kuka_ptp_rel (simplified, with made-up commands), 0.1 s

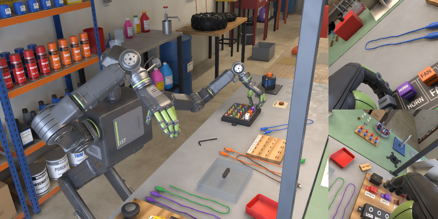R joints 136 38 -84 96 -81 101 -120, 421 -141 1185, 0 0 -100, 100 0 0, 96, tips 15 -12 123, 21 106 124, 4 106 125, -13 107 122, -28 104 102. L joints 7 64 50 77 58 -96 -26, 336 695 908, 2 3 -100, -98 -18 -2, 15, tips 16 -30 124, 26 -60 125, 9 -61 125, -10 -43 55, -22 -42 51. Torso joints 289. Base. Camera 1030 -797 1676, -61 67 -44, 76 65 -5

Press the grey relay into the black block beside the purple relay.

L: PTP_REL {A1 0.25, A2 0.47, A3 -0.17, A4 -0.12, A5 0.21, A6 -0.26, A7 0.20}
L: GRIP(32.0)
L: SET_index({index_x -2.0, index_y -2.2, index_z -1.2})
L: SET_middle({middle_x -1.9, middle_y -0.2, middle_z -0.1})
L: SET_ring({ring_x 0.0, ring_y 1.0, ring_z 4.0})
L: SET_little({little_x 0.0, little_y -1.0, little_z 2.0})
